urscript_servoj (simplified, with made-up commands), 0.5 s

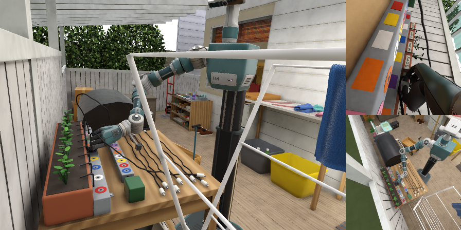R joints 44 48 -81 89 -35 -50 47, 648 -264 63, 66 -63 -42, 74 64 20, 0, tips 13 39 104, 19 60 106, 6 45 63, -10 43 56, -22 42 51. Torso joints 810. Base. Camera 1053 484 421, -76 -61 -25, -64 77 6
servoj([0.7758, 0.8428, -1.4062, 1.5560, -0.6143, -0.8796, 0.8129])
rq_move(255)
set_thumb([0.013, 0.039, 0.104])
set_index([0.019, 0.060, 0.106])
set_middle([0.006, 0.045, 0.063])
set_ring([-0.010, 0.043, 0.056])
set_little([-0.022, 0.042, 0.051])
set_torso([0.810])
set_base([0.000, 0.000, 0.0000])

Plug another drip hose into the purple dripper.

servoj([0.6981, 0.8002, -1.3679, 1.4814, -0.7911, -0.9067, 1.0310])
set_thumb([0.022, 0.064, 0.086])
set_index([0.024, 0.034, 0.088])
set_ring([-0.011, 0.042, 0.056])
set_little([-0.021, 0.042, 0.051])
